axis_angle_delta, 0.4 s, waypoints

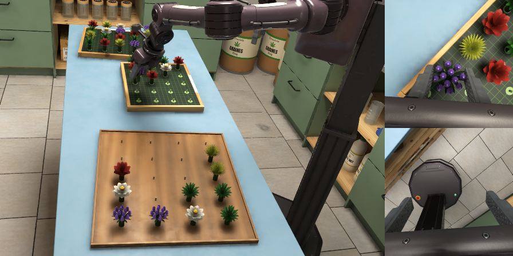R 307 -155 205, 0 0 -100, 0 -100 0, 110. L 617 257 101, 41 -10 -91, -23 -97 0, 45. Base. Camera -7 1368 780, 27 -77 -57, -90 -42 14

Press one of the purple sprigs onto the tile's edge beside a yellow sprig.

right position: 0.0 0.1 0.0
left position: 0.0 0.0 -4.0; rotation: -0.04 -0.35 -0.93 0.8; gripper: 3.2
base: 0.0 0.0 0.0
